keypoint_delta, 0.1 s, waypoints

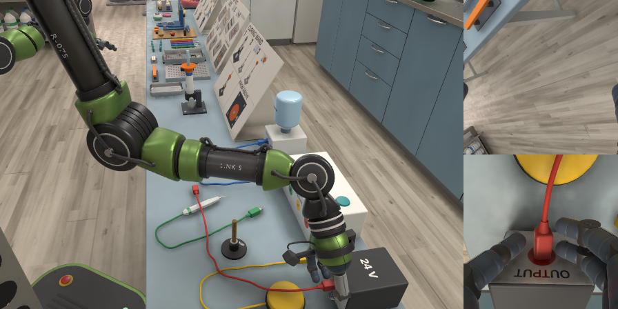R 190 607 420, 12 99 4, -33 0 95, 25, tips 0 -21 145, 12 20 147, -12 21 146. L -482 515 1294, 21 83 52, -40 56 -73, 126, tips 0 75 145, 12 -74 147, -12 -74 147. Base. Camera 664, 1 58 81, 100 -1 0

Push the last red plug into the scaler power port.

R492463501499500504502500495t500500500i500501500 L499500500 B500500500
